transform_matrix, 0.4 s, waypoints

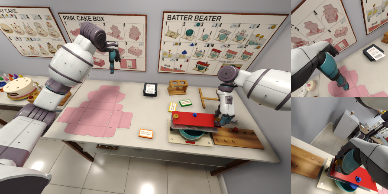R 503 -359 193, 0 0 -100, -100 8 0, 23, tips 21 35 154, 34 79 155, 9 78 155. L 743 287 347, 0 0 -100, -100 0 0, 119, tips 21 13 152, 30 -130 154, 6 -130 154. Base. Camera 108 10 748, 68 8 -73, 12 -99 0
right matrix: -0.077 -0.997 0.004 0.503 -0.997 0.077 0.003 -0.359 -0.004 -0.004 -1.000 0.193; gripper: 0.023; thumb: 0.021 0.035 0.154; index: 0.034 0.079 0.155; middle: 0.009 0.078 0.155
left matrix: 0.000 -1.000 -0.001 0.743 -1.000 0.000 0.000 0.287 0.000 0.001 -1.000 0.347; gripper: 0.119; thumb: 0.021 0.013 0.152; index: 0.030 -0.130 0.154; middle: 0.006 -0.130 0.154
base: 0.000 0.000 0.000

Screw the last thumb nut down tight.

right matrix: -0.221 -0.975 0.006 0.503 -0.975 0.221 -0.007 -0.360 0.006 -0.007 -1.000 0.193; gripper: 0.005; thumb: 0.022 0.049 0.151; index: 0.032 0.073 0.152; middle: 0.008 0.073 0.152
left matrix: 0.000 -1.000 0.000 0.743 -1.000 0.000 0.000 0.287 0.000 0.000 -1.000 0.348
